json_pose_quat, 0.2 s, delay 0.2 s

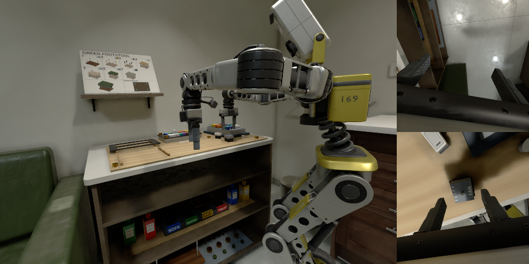R 466 -148 896, 0 0 -100, -65 -76 0, 63. L 403 364 926, 0 0 -100, -65 76 0, 110. Base. Camera 68 889 1075, 51 -84 -18, -86 -51 -4
{"right": {"position": [0.466, -0.148, 0.896], "rotation": [0.001, -0.938, 0.348, -0.001], "gripper": 0.063}, "left": {"position": [0.403, 0.364, 0.926], "rotation": [0.000, 0.347, -0.938, 0.000], "gripper": 0.110}, "base": [0.000, 0.000, 0.000]}

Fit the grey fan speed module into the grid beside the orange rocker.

{"right": {"position": [0.464, -0.143, 0.888], "rotation": [0.001, -0.936, 0.352, -0.001]}}
